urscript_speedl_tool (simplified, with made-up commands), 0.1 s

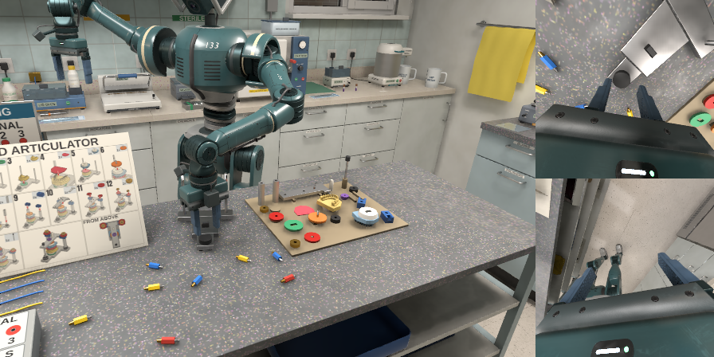R -612 259 1262, 0 100 0, -92 0 40, 110. L -138 539 844, 3 100 0, 78 -2 62, 45. Base. Camera 600, 1 43 90, 100 -3 0

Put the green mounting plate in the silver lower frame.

right: speedl(in_tool([0.000, 0.000, 0.000, 0.00, 0.00, 0.00]), a=5)
right: rq_move(0)
left: speedl(in_tool([-0.055, 0.147, -0.069, -0.01, -0.01, -0.54]), a=5)
left: rq_move(99)
set_base([0.000, 0.000, 0.00])
